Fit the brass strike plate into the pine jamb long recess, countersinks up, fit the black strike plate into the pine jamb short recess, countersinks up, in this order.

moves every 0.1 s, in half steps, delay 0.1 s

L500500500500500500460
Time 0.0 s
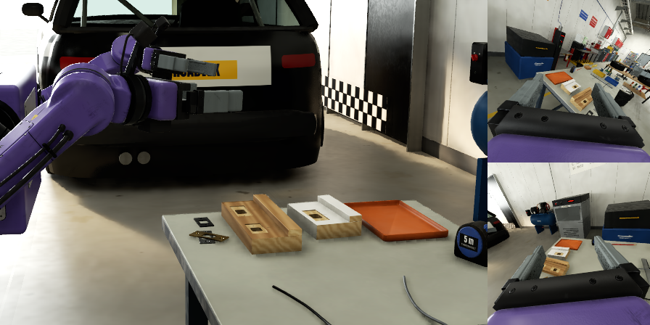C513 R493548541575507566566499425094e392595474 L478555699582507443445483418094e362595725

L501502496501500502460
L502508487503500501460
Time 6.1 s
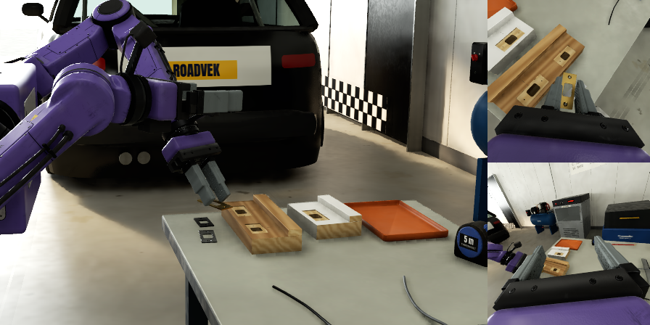C513 R493548540575507566566499425094e392595474 L492605610544574449424501435027e428533707

L527500565501546502500
L525506563501546504500
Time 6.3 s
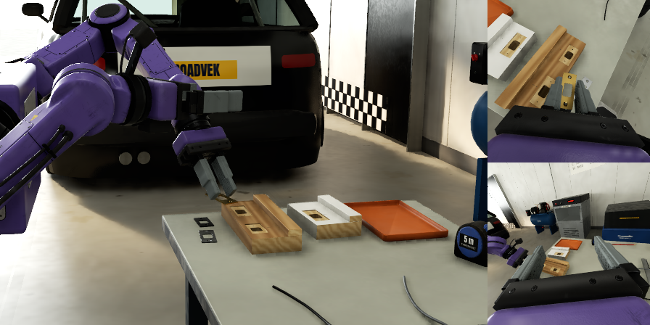C513 R493548540575507566566499425094e392595474 L495605616537574444416501445027e427539712

L523512558501544502500
L517518547501536502500
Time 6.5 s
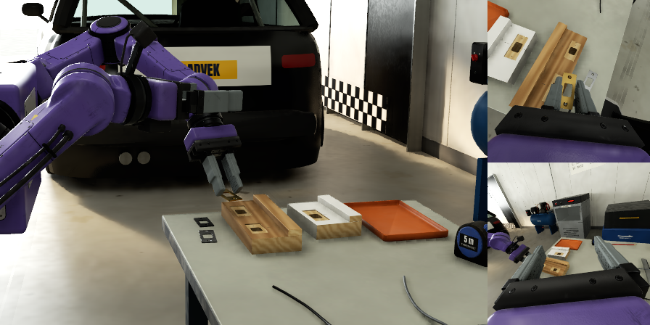C513 R493548541575507566566499425094e392595474 L497605622529575440410500457027e426546716

L514520537502530499500
L508520525502518499500
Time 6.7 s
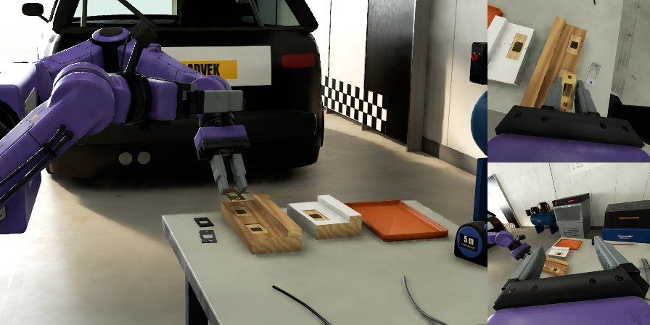C513 R493548541575507566566499425094e392595474 L498606625523575438406500465027e427548716

L504516513502510499500
hold
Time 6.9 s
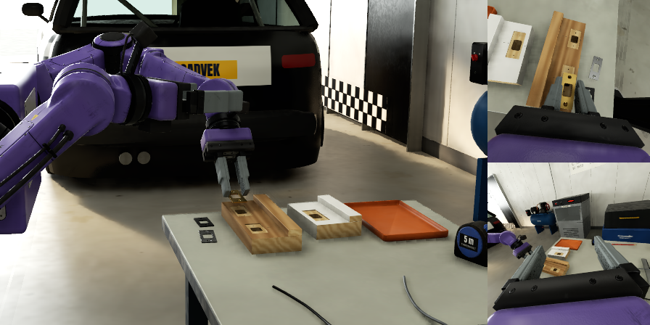C513 R493548541575507566566499425094e392595474 L500609628518575437404500472027e427551717

L501504502500502500500
hold
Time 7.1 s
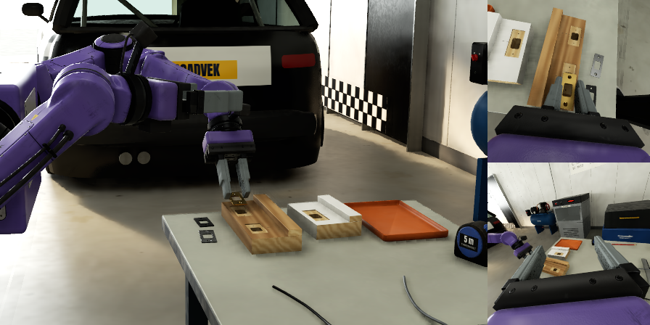C513 R493548541575507566566499425094e392595474 L500609629518575437404500473027e427551717

hold
hold
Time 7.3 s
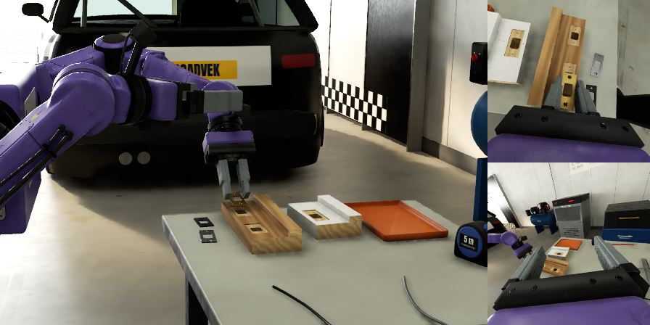C513 R493548541575507566566499425094e392595474 L500610629517575436404500474027e427551717

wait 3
L503502491501500502500
L505506482500500506500
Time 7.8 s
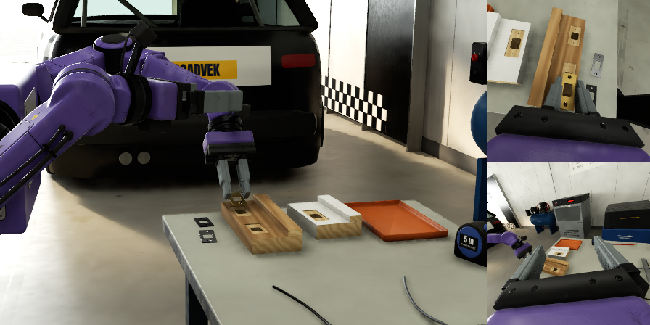C513 R493548541575507566566499425094e392595474 L500610629518575436404500474027e428551717

L508510472499500509500
L511512469497500509500
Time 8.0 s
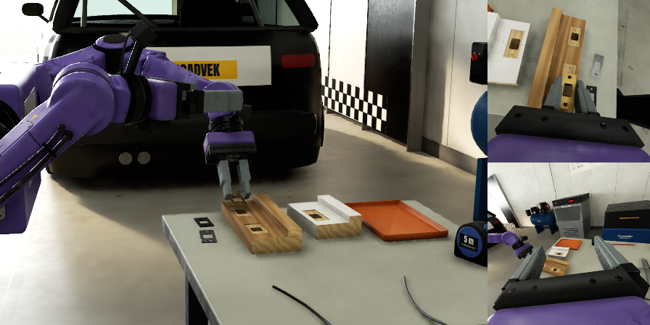C513 R493548541575507566566499425094e392595474 L500610627517575436404499474027e429551716

L510512473498500507500
L506510481499500504500
